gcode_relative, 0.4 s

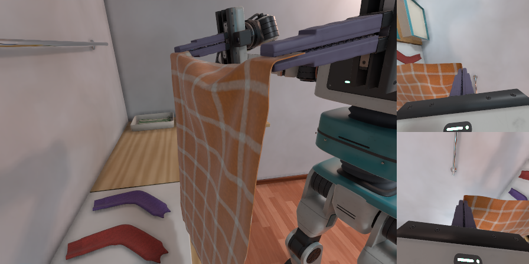R 567 -137 1306, 98 17 -13, -14 0 -99, 2. L 565 134 1306, 98 -17 -14, 14 0 99, 2. Base. Camera 723 301 1322, -35 -85 -40, -91 40 -6

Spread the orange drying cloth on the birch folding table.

T1 G91 G1 X-0.1 Y0.4 Z-0.2 A0.0 B0.0 C0.0 S0.0
T2 G91 G1 X0.1 Y0.7 Z-0.1 A0.0 B0.0 C0.0 S0.0
M100 (base) -16.7 -2.3 13.8
